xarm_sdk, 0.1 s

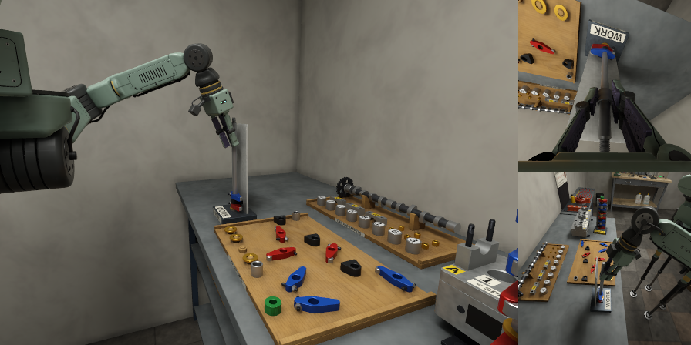R 712 36 251, 39 -8 -92, 20 98 0, 22. Base. Camera 138 -583 327, 73 65 -21, 66 -75 0
arm.set_servo_cartesian([711.9, 35.8, 251.1, 180.0, 23.1, 168.4])
arm.set_gripper_position(159)
base.move(0.0, 0.0, 0.0)

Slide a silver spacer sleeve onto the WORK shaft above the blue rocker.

arm.set_servo_cartesian([712.7, 35.1, 220.1, 180.0, 28.7, 168.5])
arm.set_gripper_position(114)
base.move(0.1, 0.0, 0.0)
